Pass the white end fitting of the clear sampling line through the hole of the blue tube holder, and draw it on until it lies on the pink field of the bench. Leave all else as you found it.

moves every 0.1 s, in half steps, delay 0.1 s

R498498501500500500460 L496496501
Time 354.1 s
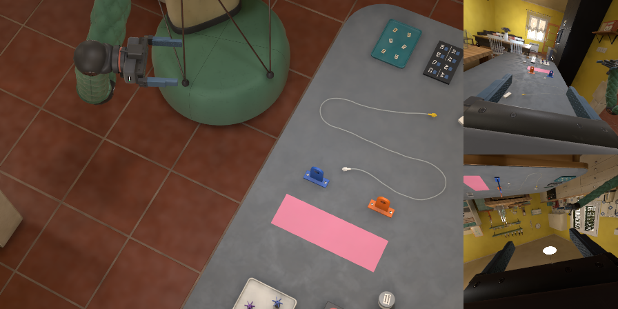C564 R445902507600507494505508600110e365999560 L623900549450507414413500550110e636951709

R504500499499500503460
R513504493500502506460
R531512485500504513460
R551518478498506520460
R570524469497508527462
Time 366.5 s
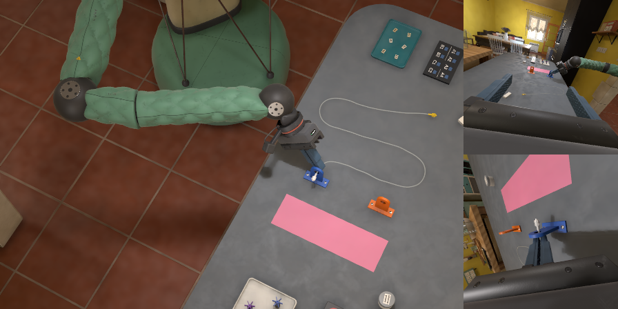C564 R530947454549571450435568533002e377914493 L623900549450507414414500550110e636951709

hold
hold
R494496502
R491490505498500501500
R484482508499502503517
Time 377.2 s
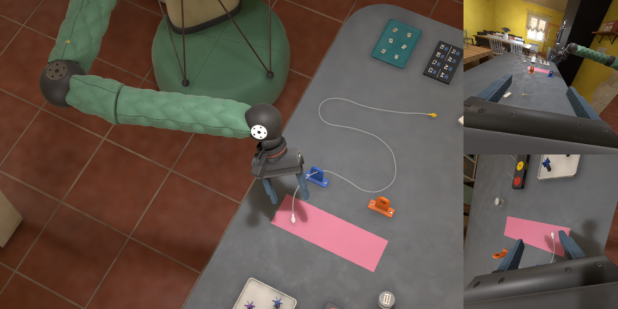C564 R510931426528580447406535503070e374894493 L623900549450507414413500550110e636951709

hold
hold
hold
hold
hold
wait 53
done
